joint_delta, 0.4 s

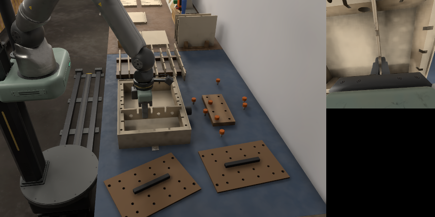R joints 35 38 2 108 -2 34 -31, 455 -274 810, 0 0 -100, -2 -100 0, 5. Torso joints 482. Base. Camera 397 -1096 1458, 12 79 -60, 99 -14 1

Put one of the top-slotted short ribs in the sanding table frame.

R498503500503499494502495 B500500500
